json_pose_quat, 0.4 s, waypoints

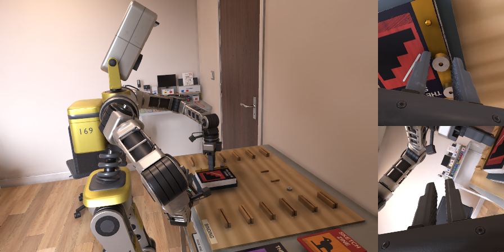R 270 -113 148, 32 93 19, 57 -3 -82, 13. L 412 67 86, 0 0 -100, 49 87 0, 29. Base. Camera 112 -1045 604, 17 95 -27, 98 -20 -5
{"right": {"position": [0.270, -0.113, 0.148], "rotation": [0.691, -0.633, -0.082, -0.339], "gripper": 0.013}, "left": {"position": [0.412, 0.067, 0.086], "rotation": [0.001, -0.254, -0.967, 0.002], "gripper": 0.029}, "base": [0.000, 0.000, 0.000]}

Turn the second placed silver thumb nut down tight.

{"right": {"position": [0.270, -0.112, 0.148]}, "left": {"position": [0.412, 0.068, 0.086], "rotation": [-0.001, 0.164, -0.986, 0.001]}}
